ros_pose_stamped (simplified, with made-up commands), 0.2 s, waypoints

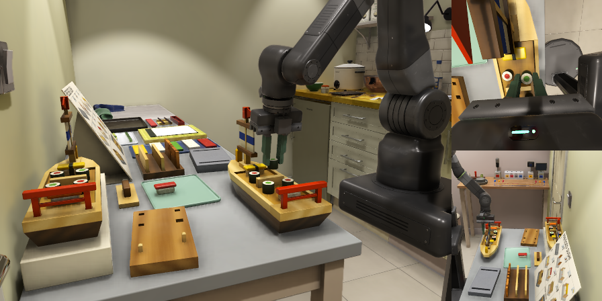R 171 331 102, 14 -2 -99, -11 -99 0, 25. Base. Camera -535 784 337, 88 -41 -25, -43 -90 -3
pose: {position: {x: 0.1709, y: 0.3313, z: 0.1017}, orientation: {x: 0.996, y: -0.053, z: 0.072, w: 0.004}}
gripper: {position: 0.0247}
base: {forward: 0.0000, left: 0.0000, turn_left: 0.000}

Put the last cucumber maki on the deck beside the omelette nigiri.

pose: {position: {x: 0.1694, y: 0.3320, z: 0.0829}, orientation: {x: 0.996, y: -0.053, z: 0.072, w: 0.004}}
gripper: {position: 0.0242}
